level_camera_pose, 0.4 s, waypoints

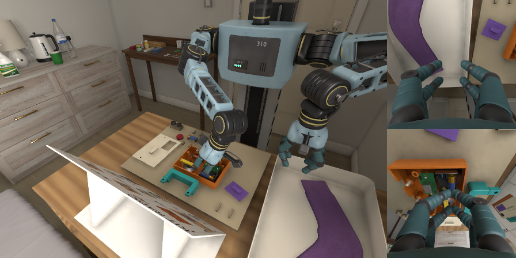R 11 494 458, -31 93 20, -53 0 -85, 0, tips 18 -6 131, 19 5 132, -19 7 131, -19 -4 131. L 270 408 388, 2 100 3, -85 0 53, 32, tips 19 24 131, 19 -24 131, -19 -24 131, -19 24 131. Base. Camera 563, -3 59 81, 100 4 0
R503624365469593520447500415000t500500500i500500500m500500500r500500500 L567602347502600503415500553032t500500500i500500500m500500500r500500500 B500500500

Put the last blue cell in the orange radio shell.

R503622365468593520447500415000t500493500i500506499m500504499r500494499 L568602347502600503415500553033i500499500
